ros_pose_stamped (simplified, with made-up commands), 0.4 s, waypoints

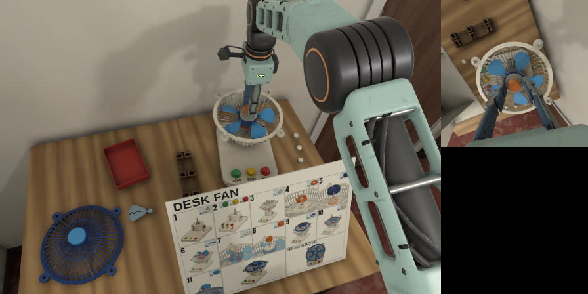R 684 6 177, 0 -1 -100, 100 -10 0, 44. Base. Camera 124 242 807, 56 -16 -81, -21 -98 4
pose: {position: {x: 0.6838, y: 0.0064, z: 0.1775}, orientation: {x: 0.740, y: 0.672, z: -0.003, w: 0.001}}
gripper: {position: 0.0441}
base: {forward: 0.0000, left: 0.0000, turn_left: 0.000}

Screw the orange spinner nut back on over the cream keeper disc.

pose: {position: {x: 0.6838, y: 0.0059, z: 0.1771}, orientation: {x: 0.388, y: 0.922, z: -0.002, w: -0.002}}
base: {forward: 0.0000, left: 0.0001, turn_left: 0.000}
